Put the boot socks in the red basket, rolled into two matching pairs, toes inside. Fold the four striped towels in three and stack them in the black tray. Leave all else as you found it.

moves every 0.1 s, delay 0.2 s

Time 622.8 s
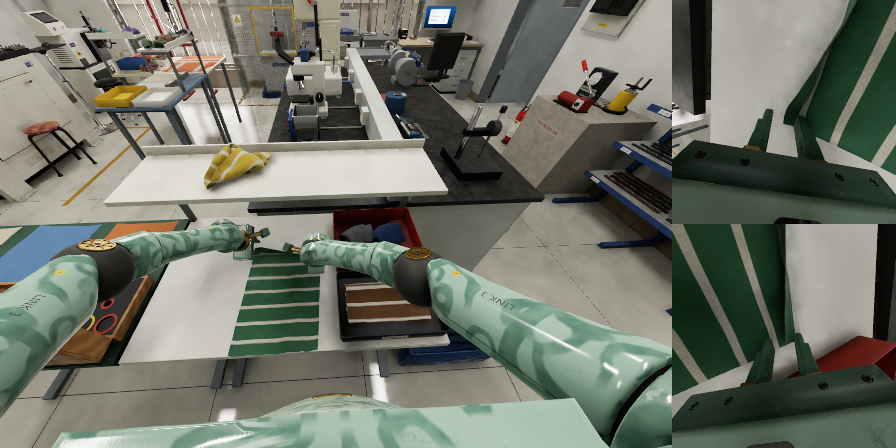C547 R485670357493588547497453588028e536584291 L429669370507588547506547412031e411575289 E497548

hold
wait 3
R500499501
R500499502
R499499503500500501500
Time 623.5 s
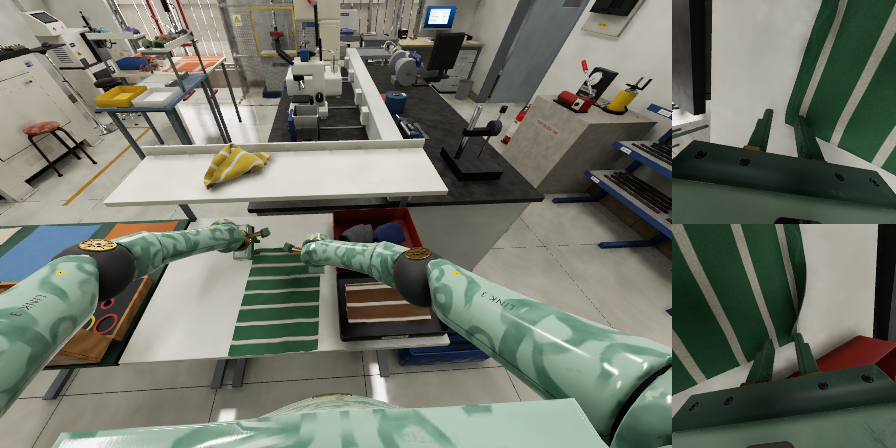C547 R485670357493588547497453588028e535584291 L429669369507588547506547412031e411575289 E497548

R499498505500499502500
R499498507500499502500
R499497507500500502497
R499498506500500502500
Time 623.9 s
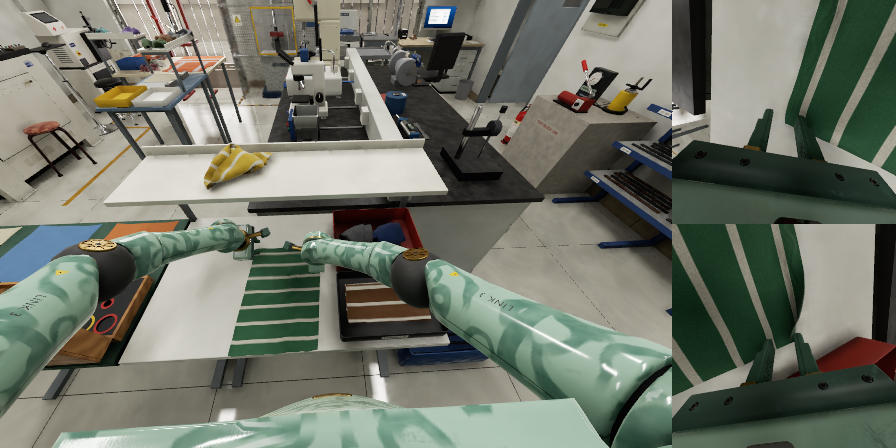C547 R485670359491588547497453588028e534583290 L429669370507588547506547412031e411575289 E497548

R500498506501500502500
R500498505501499502500
R500498505501499502500
R500499504
